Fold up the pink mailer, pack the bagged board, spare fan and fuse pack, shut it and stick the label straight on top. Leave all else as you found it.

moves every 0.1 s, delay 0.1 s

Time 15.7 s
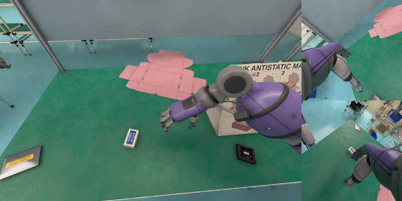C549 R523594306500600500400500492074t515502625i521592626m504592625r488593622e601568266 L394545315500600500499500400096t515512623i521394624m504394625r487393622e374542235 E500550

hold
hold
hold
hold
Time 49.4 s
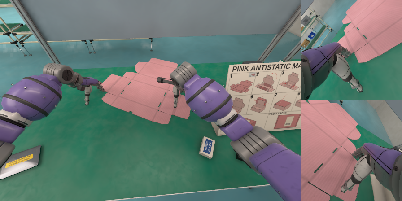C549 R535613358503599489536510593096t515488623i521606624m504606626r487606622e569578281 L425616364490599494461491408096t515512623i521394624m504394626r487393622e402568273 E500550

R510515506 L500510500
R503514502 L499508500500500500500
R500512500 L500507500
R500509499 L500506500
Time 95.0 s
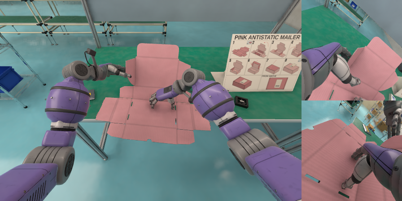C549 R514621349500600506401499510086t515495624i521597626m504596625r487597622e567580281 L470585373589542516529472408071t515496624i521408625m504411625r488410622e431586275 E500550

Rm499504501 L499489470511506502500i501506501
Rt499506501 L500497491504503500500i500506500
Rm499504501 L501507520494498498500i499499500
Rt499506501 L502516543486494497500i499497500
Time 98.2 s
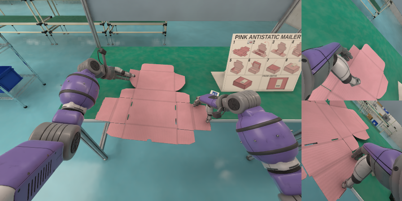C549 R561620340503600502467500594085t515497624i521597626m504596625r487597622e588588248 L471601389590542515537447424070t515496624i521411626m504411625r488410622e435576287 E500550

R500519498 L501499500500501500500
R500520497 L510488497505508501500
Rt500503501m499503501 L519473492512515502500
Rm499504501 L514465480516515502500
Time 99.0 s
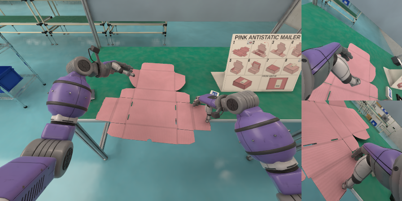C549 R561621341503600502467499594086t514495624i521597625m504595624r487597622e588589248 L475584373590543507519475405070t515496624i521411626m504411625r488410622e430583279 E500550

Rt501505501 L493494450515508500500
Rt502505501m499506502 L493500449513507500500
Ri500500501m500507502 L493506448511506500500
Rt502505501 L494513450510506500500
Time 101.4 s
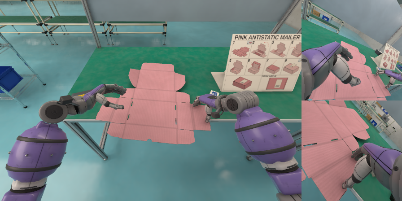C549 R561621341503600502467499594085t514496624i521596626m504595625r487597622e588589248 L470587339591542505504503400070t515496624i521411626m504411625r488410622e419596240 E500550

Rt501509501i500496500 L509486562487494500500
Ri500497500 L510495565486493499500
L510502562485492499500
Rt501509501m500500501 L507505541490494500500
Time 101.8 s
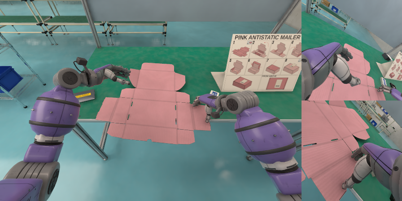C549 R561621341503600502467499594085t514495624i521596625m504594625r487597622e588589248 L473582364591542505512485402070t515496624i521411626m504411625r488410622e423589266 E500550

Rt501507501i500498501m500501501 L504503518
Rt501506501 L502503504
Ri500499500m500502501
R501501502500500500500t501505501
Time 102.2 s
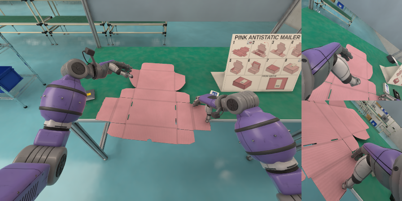C549 R561621341503600502467499594085t514495624i521596626m504595625r487597622e588589248 L475582371591542506516479404070t515496624i521411626m504411625r488410622e427585275 E500550

hold
hold
Rt500501500
hold
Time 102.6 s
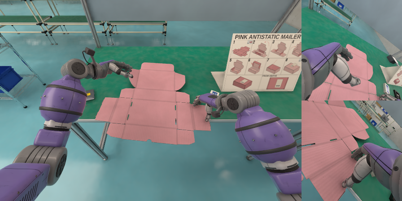C549 R561620341503600502467499595082t515499625i521595625m504596626r487597622e588588248 L475582371590542506516479404070t515496624i521411626m504411625r488410622e426585274 E500550

hold
hold
R500500500500500500500
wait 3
L482501502
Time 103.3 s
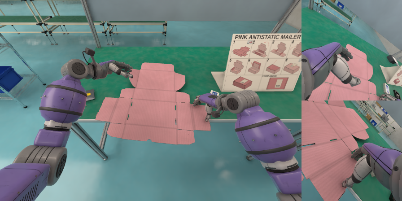C549 R561620341503600502468499595081t515499625i521595625m504596626r487597622e588588248 L475582371590542506516479404070t515496624i521411626m504411625r488410622e426585274 E500550

Rt500499500i500501500m500501500r500501500 L462501504
Rt500497500i500503500m500502500r500502500 L445500505
Rt500496500i500504500r500502500 L441500501
Rm500502500 L452500480
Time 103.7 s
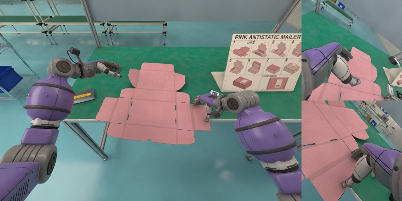C549 R561620341503600502467499595085t515497625i521597625m504597626r487598622e588588248 L458582372590542506516479404070t515496624i521411626m504411625r488410622e421582274 E500550

Rt500498500 L470500458501501500500
L485501448504505502500
L496502450509510503500
L504503467515515505500
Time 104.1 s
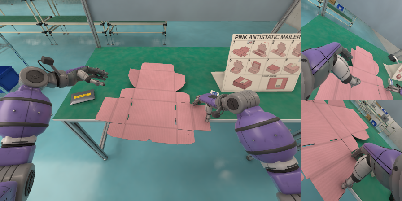C549 R561620341503600502467499595089t515495625i521599625m504599626r487599622e588588248 L447582357590544505513483402070t515496624i521411626m504411625r488410622e411585262 E500550

L509504483519519507500
L511503493520521507500
L511504495521522507500
L510503495521521507500
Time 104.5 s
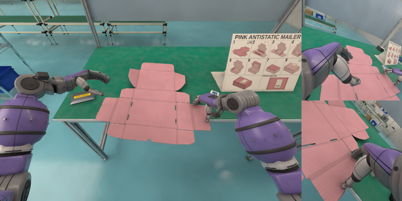C549 R561620341503600502467499595089t515494625i521599625m504599626r487599622e588588248 L450584349585552494487509401070t515496624i521411626m504411625r488410622e410586257 E500550

L510503495521520507500
L510503495521521508500
L511503495521521508500
L511503495520520507500
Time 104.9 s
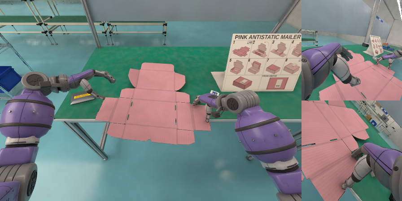C549 R561620341503600502467499595089t515494625i521599625m504599626r487599622e588588248 L454585346576563487458534416070t515496624i521411626m504411625r488410622e412585262 E500550

L510503494520520507500
L510503494521520508500
L510503494521521508500
L510503494521521507500
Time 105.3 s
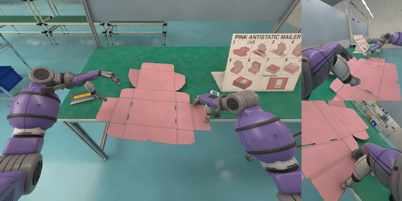C549 R561620341503600502467499595089t515494625i521599625m504599626r487599622e588588248 L457587344565575488433550445070t515496624i521411626m504411625r488410622e414583268 E500550

L510503494521520507500
L512504494521520508500
L514506495519520510500
L523512500516517515500
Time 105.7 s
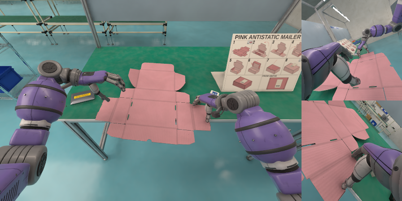C549 R561620341503600502467499595089t515494625i521599625m504599626r487599622e588588248 L462589342554584494417552482070t515496624i521411626m504411625r488410622e416581273 E500550

L533520506513512520500
L544527512508506525500
R500499500 L548531515505502528500
R500494498499500501500 L545536515504500526500
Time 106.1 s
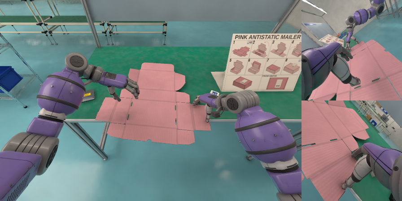C549 R561620341503600502467499595089t515494625i521599625m504599626r487599622e588588248 L475598345526596501404526503070t515496624i521411626m504411625r488410622e421578279 E500550

R500487495499501503500 L538540514503499522500
R499482497500507510500 L523541508502499513500
R499481499500514517500 L509539503501499506500
R498486501500517521500 L500532500
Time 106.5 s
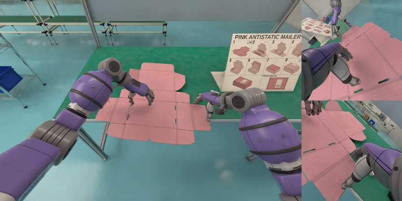C549 R561615340494600502474497596089t515494625i521599625m504599626r487599622e588588247 L487615349500600505400500503070t515496624i521411626m504411625r488410622e433577286 E500550

R498491502501517521500 L500523500
R498495502501518522500 L500517500
R499496501500518522500 L499518499
R499497502500515518500 L499518499i500498500
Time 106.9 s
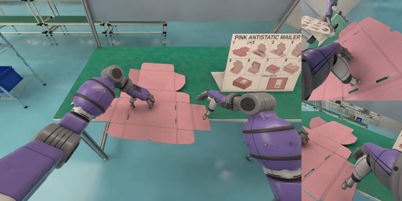C549 R559611341465593508501491600089t515494625i521599625m504599626r487599622e584592244 L487621350502600505400501503069t515496624i521412626m504411625r488410622e435579285 E500550

R499498503500511513500 Lt500500501
R499499503501506508500 Lt500499501
R499501502500502503500 Li499496500
hold
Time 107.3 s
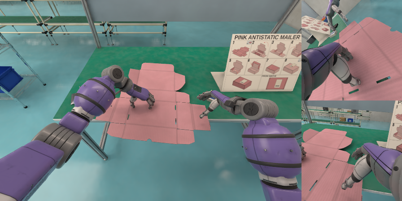C549 R558610341451586515516492598089t515494625i521599625m504599626r487599622e579595241 L487620350501600506400501503070t515497624i522413625m504411625r488410622e435578286 E500550

Li499495500
Lt499498501
R501500502 Li499494500
R498499497501499496500i500499500r500498500 L498516499499499503500t499500501i499491500m500498500r500498500
R493498489503498489500t500508502i499495501m500498500 L499513500499499505500t499501500m500497499
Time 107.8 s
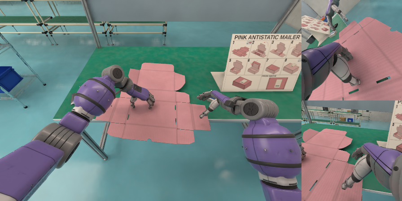C549 R558609341452586514515492599089t515495625i521599625m504599626r487599622e579595241 L487620350501600506400500503069t515496625i521413625m504411625r488410622e435578286 E500550

R488498480505497481500t500501500i500498500r500499500 L501510501500499508500i499490500m500497500
R486497474506496475500t500506501i500497501 L503506501500499510500i498490499m500499500
R486500473506495474500t501517501i500491501m500495500 L503506501500499509500i498490499
R486506474506495474500t500497499i500501500m500499500 Lt501501499i498489498m500501500
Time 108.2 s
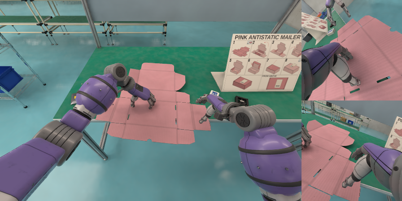C549 R554608332477595519507482598081t515500626i521595626m504597626r487597622e579596233 L488619350493600505400493503073t514497625i521411626m504408625r488408622e436577287 E500550

R488515480505496480500t500498500i500501500m500499500 L500507501i498490499
R492522489503498489500t500490498i500506499m500502500
R497525497500499496500 Li498490499
R500523501
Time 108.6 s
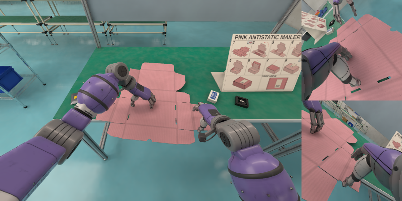C549 R551615325499597525498475597081t515499625i521596626m504596626r487597622e576597223 L488619351492600505400492503076t515498624i520405625m504408625r488408622e436577287 E500550

R499516504t500498499 Li500495499
R495508509 Li500496499
R494502513500499500500 Li500497499
R498500514500497500500
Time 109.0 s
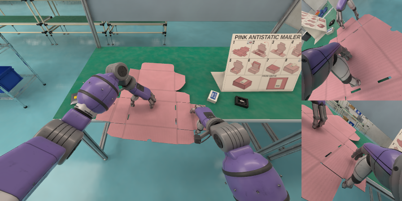C549 R550620327499597524497476597085t515497624i521597626m504596626r487597622e574598223 L488619351492600506400492503076t515498624i520405625m504409625r488408622e436577287 E500550

R501500513500495500500 Li500498499
R503500512500495500500 Li501500500
R504500511500495500500t500503501 Li501502501
R504501511500495501500t500505502 Li501503501
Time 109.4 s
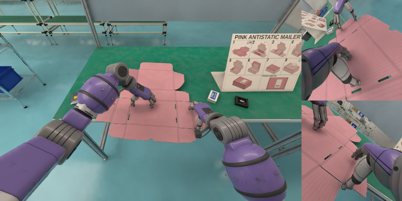C549 R550620332498597524491476597088t515493623i521597626m504596626r487597622e576597228 L488620351492599506400491502077t515498624i520403624m504409625r488408622e436577287 E500550

R503500508501496500500t500506502 Li501504501
R502500505t499507502 Li502505501
R502500500500499500500t499507501 L498503498i502506501
R504500496t499507501 L498495498i502506501
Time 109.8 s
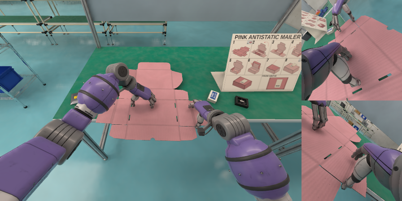C549 R551620335497597524487476596087t515494625i521597626m504596626r487597622e579596231 L488619351492599506400492502076t515498624i520404625m504409625r488408622e436577287 E500550

R507491497499498500500t500506500 L497482498499496499500i502507501
R508474502497496499500t500502500 L496467497499490493500i500503500
R512472514493491497500t500497500 L492466499496484490500i499499500
R516488527489484494500t500496500 L488477507492479489500
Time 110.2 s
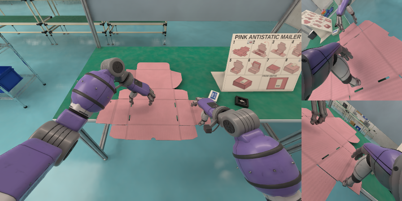C549 R554613334497598521483479596081t515501625i521597626m504596626r487597622e584593232 L487610349496600504400497493073t515498624i522411625m504409625r488408622e434577286 E500550

R520506533486481493500 L485488514488476489500
R519513530487483494500 L483494516485476490500
R513515520491489497500 L482495516485476491500
R506517509496494499500 L482495516486476491500
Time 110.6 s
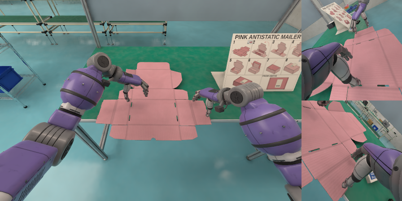C549 R561615345503600503459498591084t515497625i521597626m504596626r487597622e592584252 L481605354512598488408507461074t515498624i521409626m504409625r488408622e431577285 E500550

R501518502 L482495516486475491500
R499518500 L482496516486476491500
R500517500 L482496516486476492500
R501518499t500499500 L482497517485475491500
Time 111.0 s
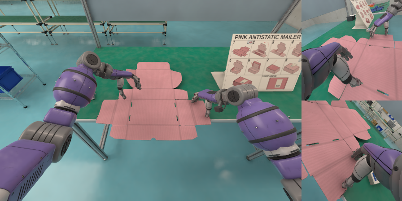C549 R562621348502600502456499590085t515496625i521597626m504594625r487597622e591583255 L475603360531592475428506431074t515498624i521409626m504409625r488408622e430576286 E500550

R501520498t500507501i500497500m500501500 L482497517485475491500
Rt500513502i500494501m500500501 L483498516486476491500
Rt500515502 L483497516486476492500
Rt500513502 L483497516486476492500
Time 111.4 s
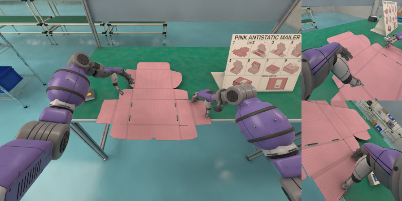C549 R562621348503600503456499590086t515494624i521597626m504593624r487597622e591584256 L468601367552581472457496410074t515498624i521409626m504409625r488408622e429574287 E500550

Rt500511502i500495501 L483497517486476492500
L483497517485475491500
Rm500501501 L484497516486476491500
L483497515486475491500
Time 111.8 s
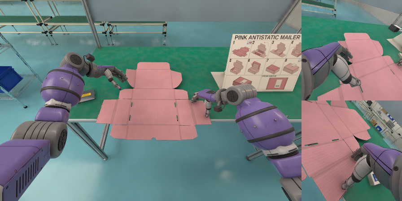C549 R562621348503600503456499590085t515494625i521596626m505593625r487597622e591584256 L462599373571567478489480403074t515498624i521409626m504409625r488408622e428574287 E500550

Rt501513502 L484497515486476491500
Ri500494501 L485497515485476492500
Rt501514502 L485496515485475491500
Rm499500501 L485496514486476491500
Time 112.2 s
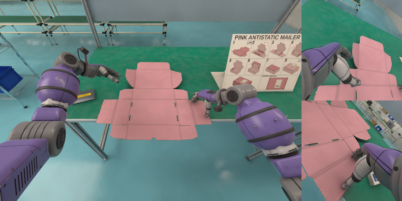C549 R562621348503600503456499590085t515494625i521597626m505593625r487597622e591584256 L455597379584554492518459410074t515498624i521409626m504409625r488408622e427573287 E500550

L486500516486476492500
L488504520485476492500
L495514523488481493500
L503527526494489496500
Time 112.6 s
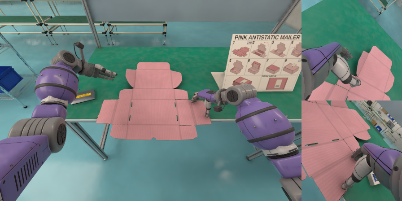C549 R562621348503600503456499590085t515494625i521597626m504593625r487597622e591584256 L450597386589544512539439431074t515498624i521409626m504409625r488408622e427572289 E500550

L508531525498496499500
L509527520
L507520515
L505513509
